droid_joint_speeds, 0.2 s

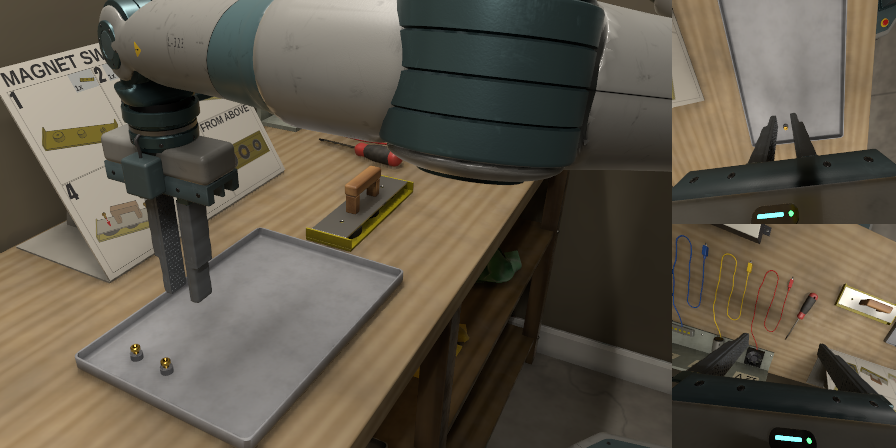R joints 115 35 -101 72 -72 100 -143, 694 -288 254, 0 0 -100, 0 100 0, 128. L joints 110 48 -113 83 105 -83 -69, 672 389 93, 0 -1 -100, -98 18 0, 25. Torso joints 627. Camera 338 875 473, 28 -83 -48, -95 -32 0

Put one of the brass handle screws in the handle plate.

[0.00, 0.00, 0.00, 0.00, 0.00, 0.00, 0.00, 0.00, -0.17, 0.07, 0.00, -0.18, -0.07, 0.10, -0.23, 0.81, 0.000]
